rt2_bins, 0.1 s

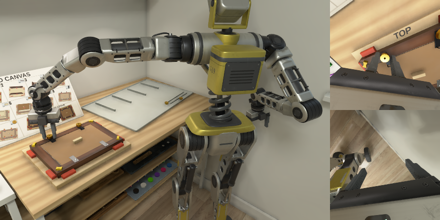R 113 -308 -16, -1 -20 -98, 11 -97 20, 110. L 85 739 64, 0 0 -100, -2 -100 0, 31. Base. Camera -826 439 637, 86 -20 -46, -21 -98 4

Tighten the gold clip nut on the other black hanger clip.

0 128 128 128 128 128 128 0 128 128 128 129 128 163 255 128 128 128
